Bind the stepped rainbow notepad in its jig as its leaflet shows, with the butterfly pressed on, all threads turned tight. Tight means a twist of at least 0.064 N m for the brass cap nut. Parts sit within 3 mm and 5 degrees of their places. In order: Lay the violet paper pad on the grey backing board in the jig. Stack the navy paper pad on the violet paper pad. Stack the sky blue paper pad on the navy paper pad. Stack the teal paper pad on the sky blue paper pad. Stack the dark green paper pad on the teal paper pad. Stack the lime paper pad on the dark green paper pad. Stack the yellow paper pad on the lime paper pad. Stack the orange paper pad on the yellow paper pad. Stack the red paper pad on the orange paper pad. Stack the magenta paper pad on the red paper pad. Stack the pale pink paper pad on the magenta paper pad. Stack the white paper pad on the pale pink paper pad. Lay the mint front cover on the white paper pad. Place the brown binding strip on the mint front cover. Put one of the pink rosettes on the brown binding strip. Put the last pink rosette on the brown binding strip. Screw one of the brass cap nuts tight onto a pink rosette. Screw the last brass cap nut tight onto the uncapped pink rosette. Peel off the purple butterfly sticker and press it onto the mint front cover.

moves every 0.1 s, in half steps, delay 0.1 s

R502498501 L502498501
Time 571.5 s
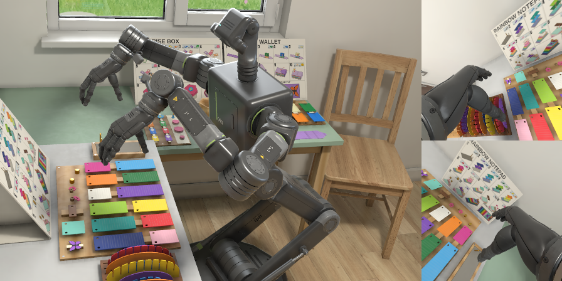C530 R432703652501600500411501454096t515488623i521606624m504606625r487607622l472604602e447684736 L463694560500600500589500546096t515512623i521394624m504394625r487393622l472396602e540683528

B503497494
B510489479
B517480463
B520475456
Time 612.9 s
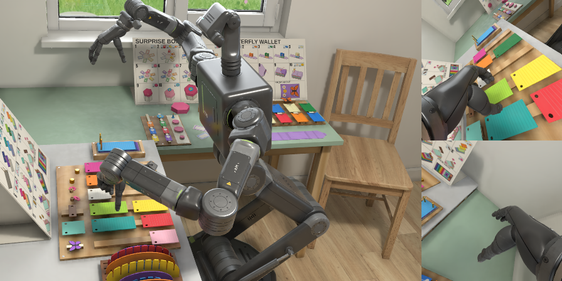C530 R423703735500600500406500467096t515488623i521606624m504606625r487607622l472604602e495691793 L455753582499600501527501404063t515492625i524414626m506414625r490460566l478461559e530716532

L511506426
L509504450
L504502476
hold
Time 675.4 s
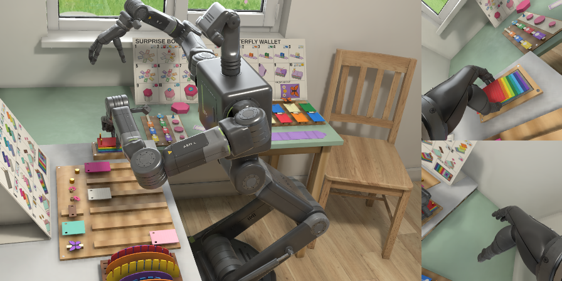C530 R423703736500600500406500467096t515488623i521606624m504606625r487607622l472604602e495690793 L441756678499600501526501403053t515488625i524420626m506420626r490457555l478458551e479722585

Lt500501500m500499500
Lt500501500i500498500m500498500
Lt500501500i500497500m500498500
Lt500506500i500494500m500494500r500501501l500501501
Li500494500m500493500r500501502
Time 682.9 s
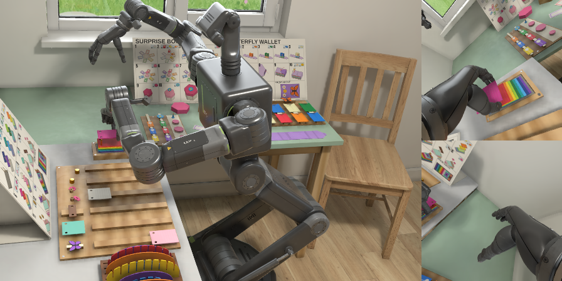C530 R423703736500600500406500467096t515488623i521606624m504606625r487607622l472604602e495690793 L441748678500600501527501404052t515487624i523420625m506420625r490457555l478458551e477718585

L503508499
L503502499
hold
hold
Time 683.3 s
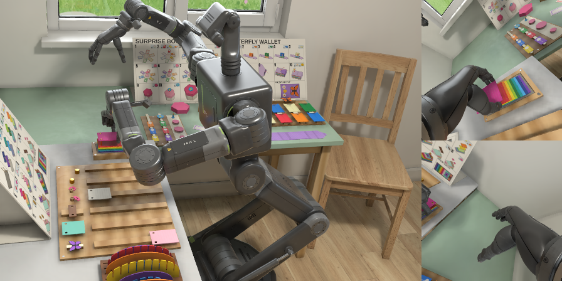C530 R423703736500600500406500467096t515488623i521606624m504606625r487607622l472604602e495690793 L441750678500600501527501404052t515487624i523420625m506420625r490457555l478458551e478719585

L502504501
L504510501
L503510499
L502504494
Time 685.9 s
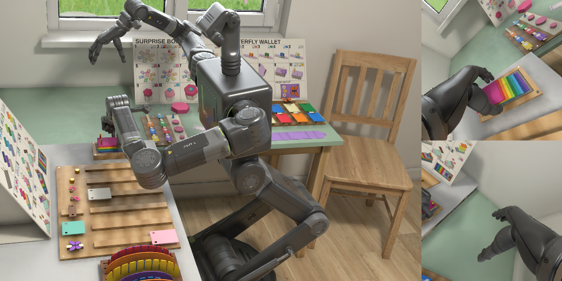C530 R423703736500600500406500467096t515488623i521606624m504606625r487607622l472604602e495690793 L441755678499600501527501404068t515495625i524412626m506412626r490460565l479461558e479722585

hold
hold
L503478499
L504460495t500498500i500502500m500502500
L514448473t500496500i500501500
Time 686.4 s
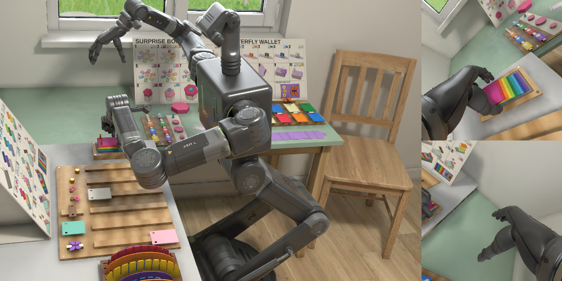C530 R423703736500600500406500467096t515488623i521606624m504606625r487607622l472604602e495690793 L441752678499600501527501404067t515494625i524412626m506412626r490460566l478461559e478720584

L530454445t501486499i500506500m500507499r500500498l500500498e510476448
L541470419t500498500i500501500m500502500r499500500l501500500
L548490405t500503500m500499500r500500501
L550502399m500497500l500500501
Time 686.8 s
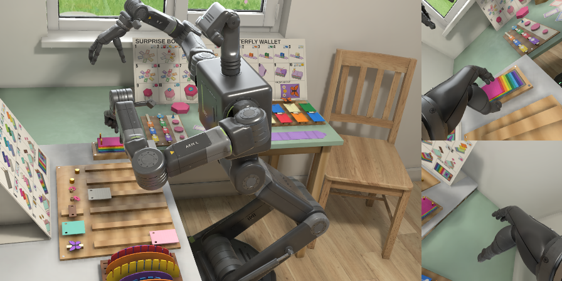C530 R423703735500600500406500467096t515488623i521606624m504606625r487607622l472604602e495690793 L448745663499600501528502404058t515488625i524415626m506416625r490460565l479461559e484718570

L553508398499502497500
L553508398
L553508398
L553510398
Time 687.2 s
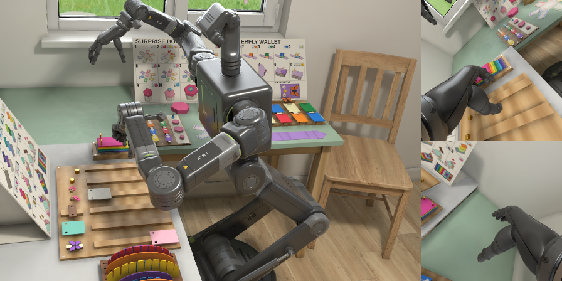C530 R423703736500600500406500467096t515488623i521606624m504606625r487607622l472604602e495690793 L458746644499600501527501404063t515492625i524414626m506414625r490460566l478461560e499720551

L553510398
L551508397e601486429
L551508397e607480436
L550510399e612478446
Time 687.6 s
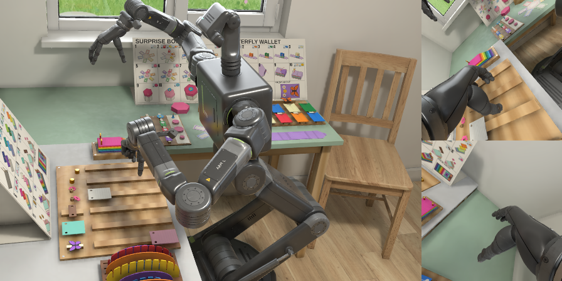C530 R423703736500600500406500467096t515488623i521606624m504606625r487607622l472604602e495690793 L470749620499600501527501404063t515492625i524414626m506414625r490460566l478461560e521717536

L552510400e615474455
L551510397e617466462
L550508399
L550508399
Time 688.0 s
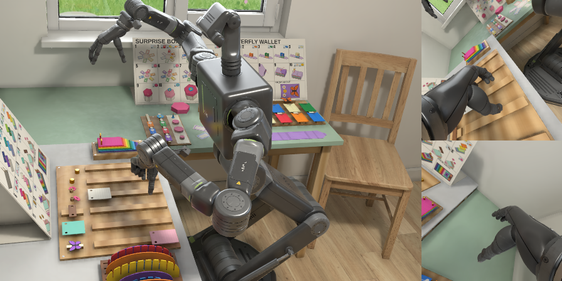C530 R423703736500600500406500467096t515488623i521606624m504606625r487607622l472604602e495690793 L479751601499600501527501404063t515492625i524414626m506414625r490460566l478461560e545711528

L551508397
L550508399
L550508399
L546510404500502500500
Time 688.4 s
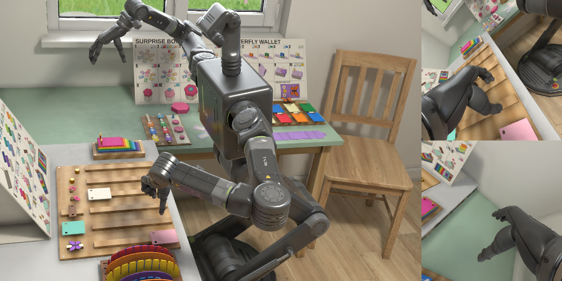C530 R423703735500600500406500467096t515488623i521606624m504606625r487607622l472604602e495690793 L491752577499600501527501404063t515492625i524414626m506414625r490460566l478461560e567699528

L544508411
L534506432
L523504453
L510502476
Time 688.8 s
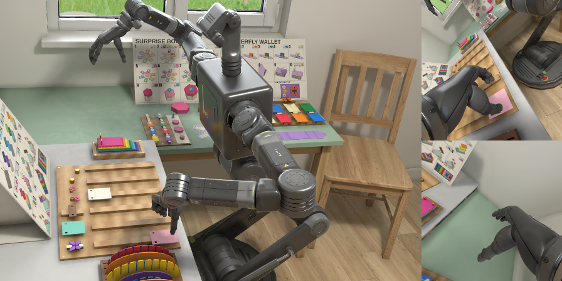C530 R423703735500600500406500467096t515488623i521606624m504606625r487607622l472604602e495690793 L498754563499600502526502403063t515492625i524414626m506414625r490460566l478461560e576692530

hold
hold
L498500499
hold
L500508500
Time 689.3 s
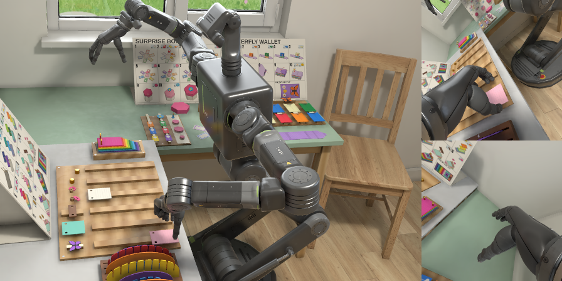C530 R423703735500600500406500467096t515488623i521606624m504606625r487607622l472604602e495690793 L499754562499600501526501403063t515492625i524414626m506414625r490460566l478461560e577691530

L500524500
L500534500
L498530499
L500520500
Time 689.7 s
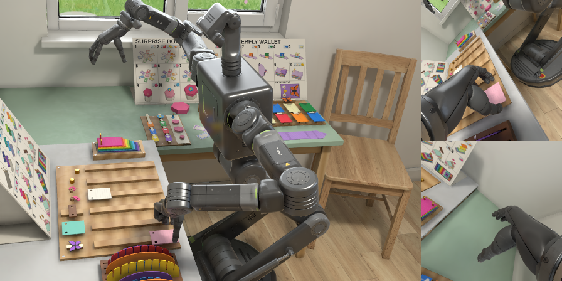C530 R423703735500600500406500467096t515488623i521606624m504606625r487607622l472604602e495690793 L499760562500600501526501403063t515492625i524414626m506414625r490460566l478461560e575693529

L500514500
L500510500
hold
hold
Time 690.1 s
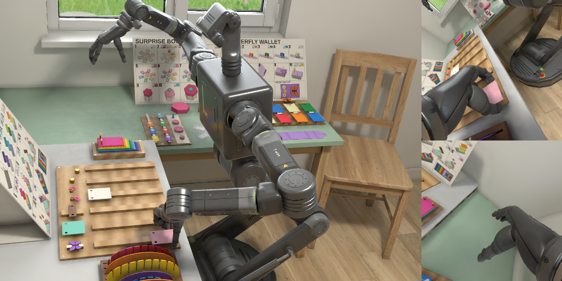C530 R423703735500600500406500467096t515488623i521606624m504606625r487607622l472604602e495690793 L499762562499600501526501403063t515492625i524414626m506414625r490460566l478461560e575693529

Lt500497500i500502500m500503500
Lt500495500i500507500m500505500
Li500509500m500505500
Lt500496500i500504500m500505500
Lt500501500i500498500m500505500
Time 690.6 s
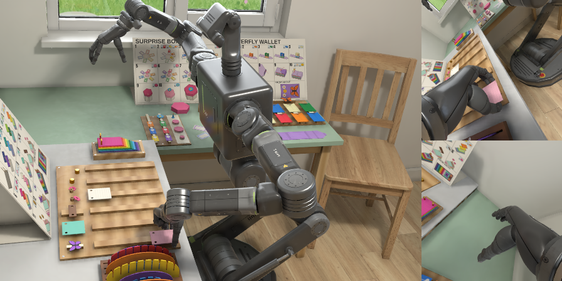C530 R423703735500600500406500467096t515488623i521606624m504606625r487607622l472604602e495690793 L499762562499600501526501403056t515489625i524420626m506418625r490460566l478461560e575693529

Lt500499500i500501500m500501500
Lt501486499i499508499m500505499r500500498l501500499
Lt502472495i499515498m500511497r500500497l501500497
Lt502464492i498518497m499516496
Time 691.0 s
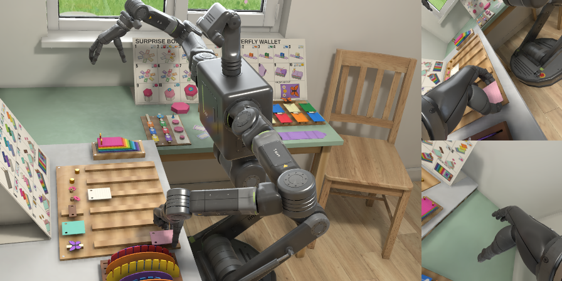C530 R423703735500600500406500467096t515488623i521606624m504606625r487607622l472604602e495690793 L499762562499600501526501403053t515488624i524420626m507420625r490460564l479461558e575693529

Lr500500497
Lt502464491i498520496m499518495r500500497l500500498
Ll500500498
Lr500500497l501499498
Lt503465492r500500497l501499498
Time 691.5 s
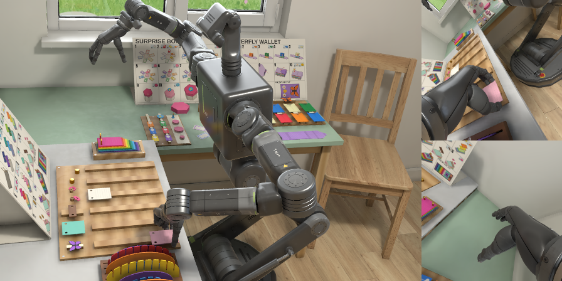C530 R423703735500600500406500467096t515488623i521606624m504606625r487607622l472604602e495690793 L499762562499600501526501403052t515487625i523421625m506420625r491460560l479460555e575693529

Lt503467492i499518497m500516496l500499498
Lt502469493i499517497m500515496r499499497l500500498
L497500501t502471494i499516498m500514497l500500498
Lt502472495i499515498m500513497l500499498
Lt502473495r500499499
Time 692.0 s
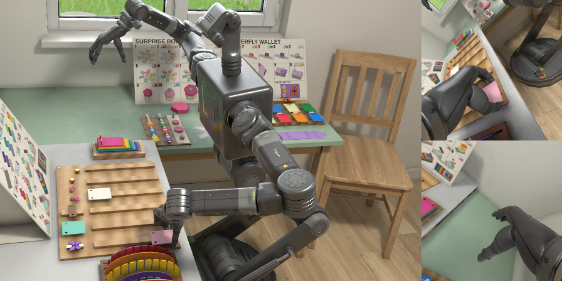C530 R423703735500600500406500467096t515488623i521606624m504606625r487607622l472604602e495690793 L499762562499600501526501403052t515488625i523421625m506420625r490459557l479459552e575694529

Lt502474495i499514498
Lm500512497r500498499
Lt502473495i499515498m500513497
L497490501t502470493i499517497m499515496
L497472501t502468493
L488462521
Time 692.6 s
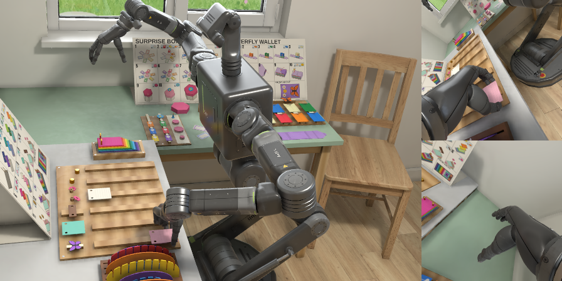C530 R423703735500600500406500467096t515488623i521606624m504606625r487607622l472604602e495690793 L498759562499600501526501403052t515488624i524421625m506420625r490457556l478459551e575693529

L473468554
L457478580
L451484593
L447486598e418552493
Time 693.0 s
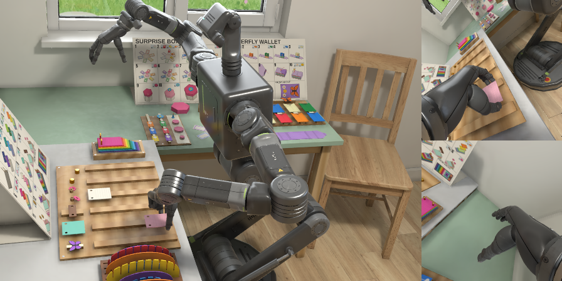C530 R423703735500600500406500467096t515488623i521606624m504606625r487607622l472604602e495690793 L491755577500600501526501403052t515488624i524421625m506420625r490457556l478459551e566701528

L448486600e408550497
L449486599e399548505
L451488599
L449488599t503469493
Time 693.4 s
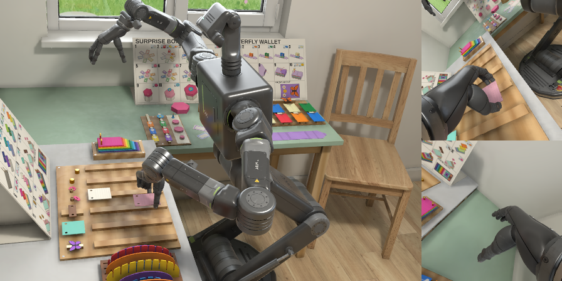C530 R423703735500600500406500467096t515488623i521606624m504606625r487607622l472604602e495690793 L480752598500600501526501403052t515488624i524421625m506420625r490457556l478459551e545711528

L449486599
L449488597
L449488597
L451486597e390512555
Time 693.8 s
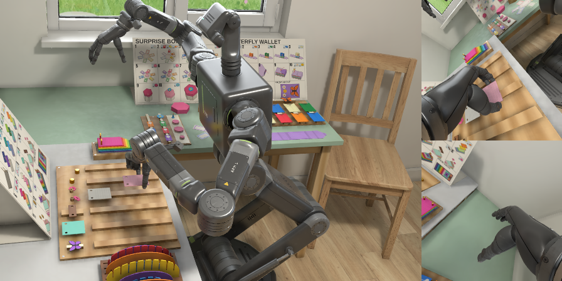C530 R423703736500600500406500467096t515488623i521606624m504606625r487607622l472604602e495690793 L469750619500600501526501403052t515488624i524421625m506420625r490457556l478459551e521719537

L451486597
L451486597
L451488597t503470494m500514497
L452486595
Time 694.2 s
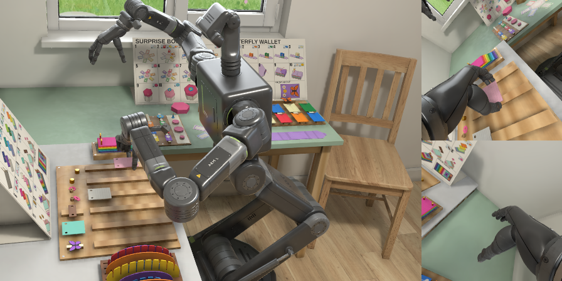C530 R423703736500600500406500467096t515488623i521606624m504606625r487607622l472604602e495690793 L458747640500600501526501403052t515488624i524421625m506420625r490457556l478459551e499720551

L452486595
L452488595
L449492597t502471495i498516498
L452494594t502472495i498515498e446484589
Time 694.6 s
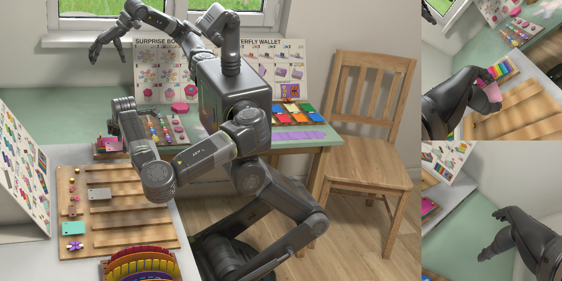C530 R423703736500600500406500467096t515488623i521606624m504606625r487607622l472604602e495690793 L447745661500600501526501403052t515488624i524421625m506420625r490457556l478459551e484718569

L453496592m500513497
L462502573
L475512546
L488514521t502470494m499513497
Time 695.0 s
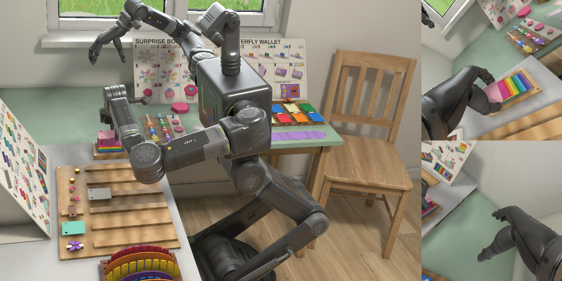C530 R423703736500600500406500467096t515488623i521606624m504606625r487607622l472604602e495690793 L439746677500600500526500403052t515488624i524421626m507421625r490457556l478459551e477716585

L498508506
L501502498
Lt503469493i499516497m500514496
hold
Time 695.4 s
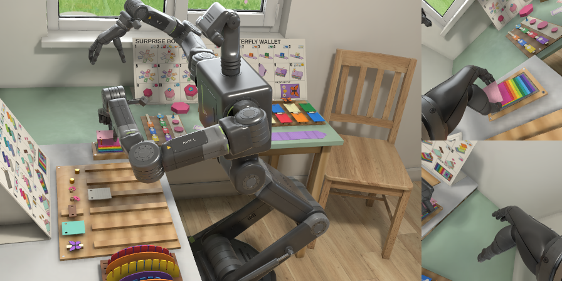C530 R423703735500600500406500467096t515488623i521606624m504606625r487607622l472604602e495690793 L438748678500600501526501403052t515488624i524421626m506421625r490457556l478459551e477717585

hold
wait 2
L505496498t502470494m499514497
hold
hold
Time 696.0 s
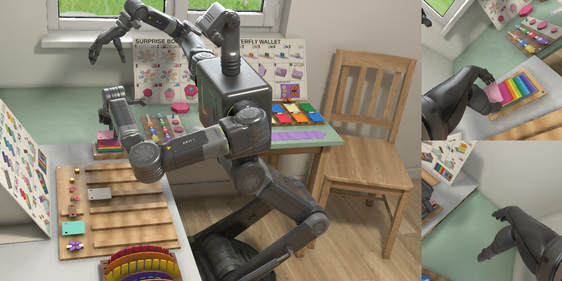C530 R423703736500600500406500467096t515488623i521606624m504606625r487607622l472604602e495690793 L439748678499600501526501403052t515488624i524421625m506421625r490457556l478459551e477717585

Lt502472495i498515498m500513497
hold
hold
L504496499500498500500
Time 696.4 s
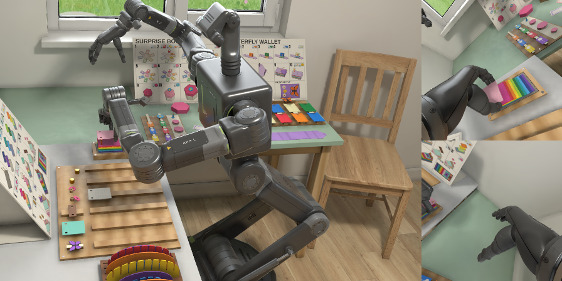C530 R423703736500600500406500467096t515488623i521606624m504606625r487607622l472604602e495690793 L439748677500600501526501403052t515488624i523421626m507421625r490457556l478459551e477717585

L506496502499498502500
L504500499
L503502499
L503508499t501471494
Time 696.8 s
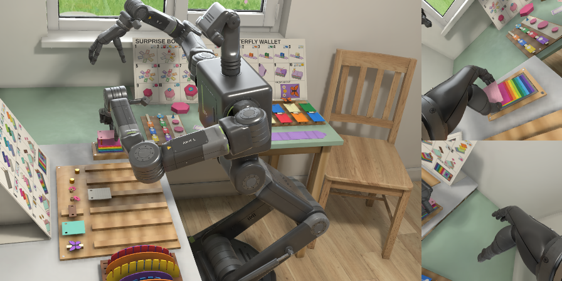C530 R423703736500600500406500467096t515488623i521606624m504606625r487607622l472604602e495690793 L439748678499600501527501404052t515488624i523421626m507421625r490457556l478459551e477717585

L503510499
L503508499
Lt502469493i499516497m499514496
hold
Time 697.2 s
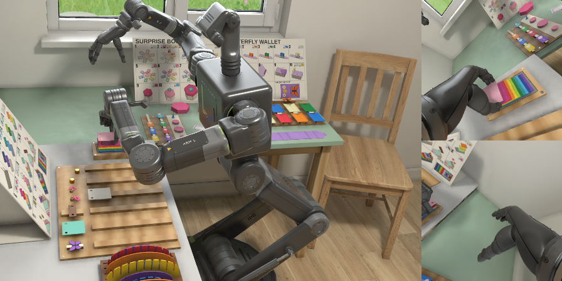C530 R423703736500600500406500467096t515488623i521606624m504606625r487607622l472604602e495690793 L439750678499600501527501404052t515488624i524421626m506421625r490457556l478459551e477718585

hold
L502500501
L504504501
L503506499t502470494
L499502496
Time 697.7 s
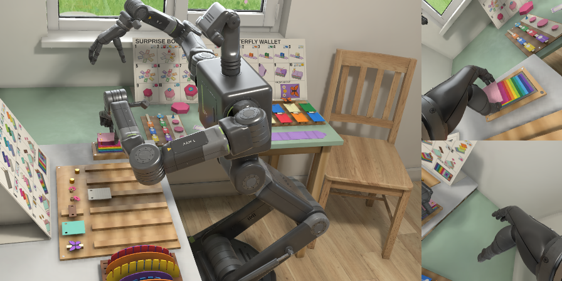C530 R423703736500600500406500467096t515488623i521606624m504606625r487607622l472604602e495690793 L439751678499600501527501404052t515488624i523421625m506421625r490457556l478459551e477719585

L499502496
L502500501t502471495i499515498m500513497
L502500501
Lt502472495i499514498m500512497
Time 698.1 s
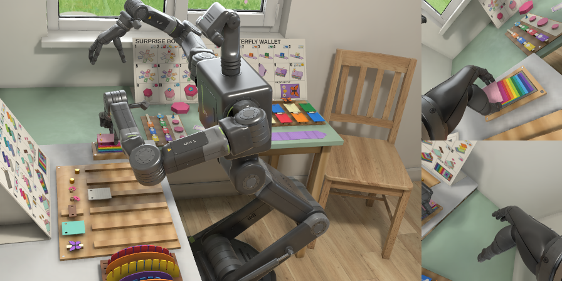C530 R423703736500600500406500467096t515488623i521606624m504606625r487607622l472604602e495690793 L439751678499600501527501404052t515488624i524421626m506421625r490457556l478459551e478719585

hold
hold
L503508499
L503518499t502478497i499511499m500510498
L503516497t500492500i500504500m500503500
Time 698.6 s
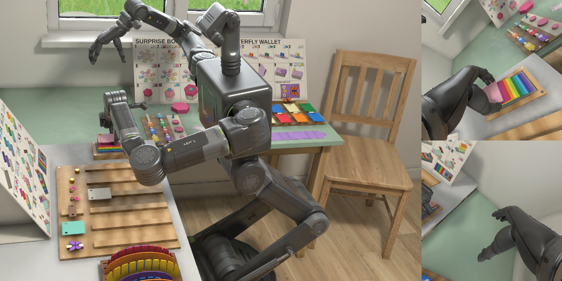C530 R423703736500600500406500467096t515488623i521606624m504606625r487607622l472604602e495690793 L439753678499600501527501404053t515488624i524421626m506421625r490457556l478459551e478720585

Lt500501500i500499500m500499500
Lt500501500i500499500m500499500
Lt500501500i500498500m500498500
Lt500502500i500498500m500498500
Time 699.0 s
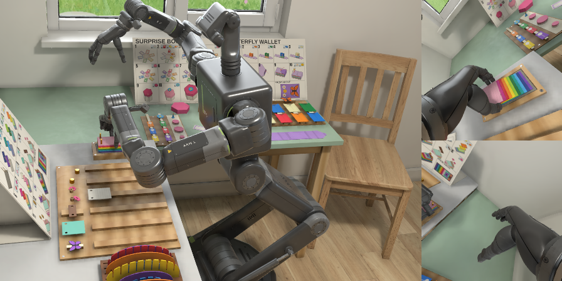C530 R423703736500600500406500467096t515488623i521606624m504606625r487607622l472604602e495690793 L439754678499600501527501404057t515491624i524419626m507419625r490457556l478459551e478721585

Lt500505500i500494500m500494500r500501501l500501501
Li500493500m500494500r500501502l501502503
Lt500503500i500495500r500502506l500502505
Lt501500500r500501504
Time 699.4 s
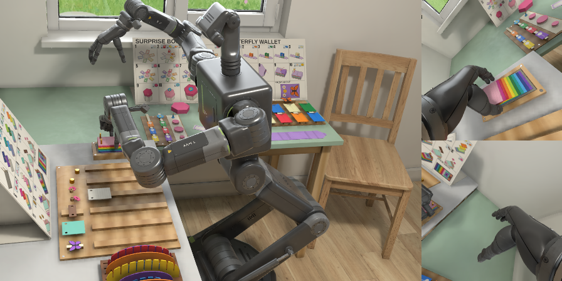C530 R423703736500600500406500467096t515488623i521606624m504606625r487607622l472604602e495690793 L439754678499600501527501404067t515495625i524413626m507413625r490459559l479460554e478721585

Lt500499500r500503504
Lr500502503l501500502
Lr500501503
Ll501500502
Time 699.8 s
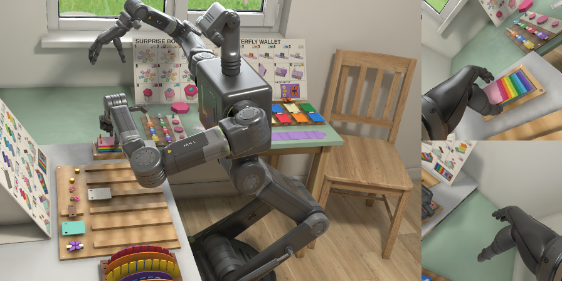C530 R423703736500600500406500467096t515488623i521606624m504606625r487607622l472604602e495690793 L439754678499600501527501404067t515494624i524412626m507412625r490461564l479461558e478721585

Ll500500502
Lr500499501
L500488500r500499501l500500502
L500470500r500499501
L502456482t500499500i500499500m500501500r500500501
L505454449t500491500i499503500m500504500r500500499l500500499
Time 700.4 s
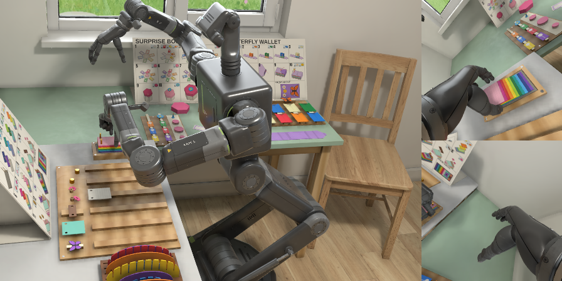C530 R423703736500600500406500467096t515488623i521606624m504606625r487607622l472604602e495690793 L439751678499600501527501404067t515494625i524412626m507412625r490460565l479461560e478718584

L506466415t500498500i500500499m500501500r500500501l501500500
L508486397t500494500i500502500m500503500r499500500e532494420
L509502389t500503500m500499500r500500501
L507512388
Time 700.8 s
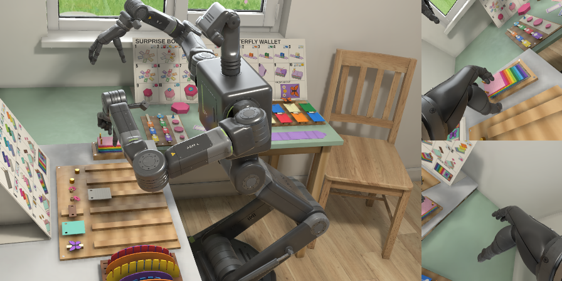C530 R423703735500600500406500467096t515488623i521606624m504606625r487607622l472604602e495690793 L440746657498600501527501404059t515489625i524414626m507415625r490460566l479461560e484717568

L507518388
L507518388
L507518388501500498500
L509518389
